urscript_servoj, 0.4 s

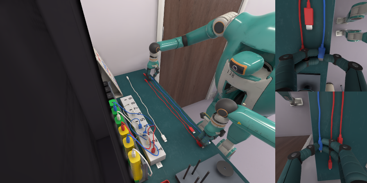R joints -2 57 8 108 58 -95 15, 310 -489 16, 5 0 -100, 99 -9 5, 5, tips 0 -13 144, 12 9 146, -12 9 146. L joints 53 35 -60 108 56 -95 68, 366 86 2, 1 -1 -100, -99 11 -1, 10, tips 0 14 129, 12 -14 130, -12 -12 129. Torso joints 485. Base. Camera 808 253 633, -34 -68 -65, -88 47 -4
servoj([-0.0297, 0.9949, 0.1482, 1.8823, 1.0059, -1.6547, 0.2608]) # right
rq_move(246) # right
set_thumb([0.000, -0.013, 0.144]) # right
set_index([0.012, 0.009, 0.146]) # right
set_middle([-0.012, 0.009, 0.146]) # right
servoj([0.9198, 0.6195, -1.0403, 1.8884, 0.9746, -1.6553, 1.1822]) # left
rq_move(234) # left
set_thumb([0.000, 0.014, 0.129]) # left
set_index([0.012, -0.014, 0.130]) # left
set_middle([-0.012, -0.012, 0.129]) # left
set_torso([0.485])
set_base([0.000, 0.000, 0.0000])

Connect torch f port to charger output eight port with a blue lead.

servoj([-0.0317, 1.0060, 0.1744, 1.9041, 1.0326, -1.6713, 0.2702]) # right
rq_move(255) # right
set_thumb([0.000, 0.014, 0.129]) # right
set_index([0.012, -0.013, 0.135]) # right
set_middle([-0.012, -0.013, 0.135]) # right
servoj([0.9254, 0.6205, -1.0339, 1.8940, 0.9904, -1.6697, 1.1856]) # left
rq_move(241) # left
set_thumb([0.000, 0.012, 0.127]) # left
set_index([0.012, -0.012, 0.129]) # left
set_middle([-0.012, -0.011, 0.129]) # left
set_base([0.000, 0.000, 0.0001])
